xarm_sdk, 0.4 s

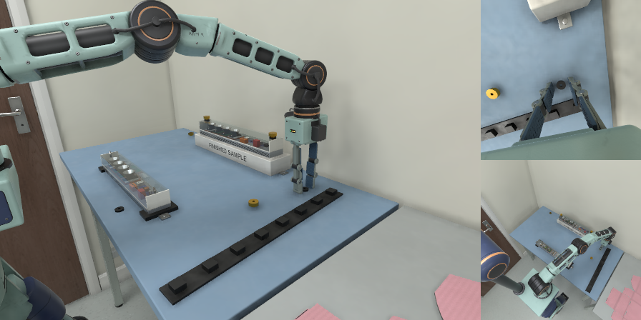R 697 -182 22, 0 0 -100, 100 -2 0, 36. Base. Camera 135 -650 355, 56 75 -34, 79 -61 -4
arm.set_servo_cartesian([697.1, -182.3, 21.8, 180.0, 0.0, 89.0])
arm.set_gripper_position(222)
base.move(0.0, 0.0, 0.0)

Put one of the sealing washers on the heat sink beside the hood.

arm.set_servo_cartesian([697.0, -182.2, 20.5, 180.0, 0.0, 89.1])
arm.set_gripper_position(48)
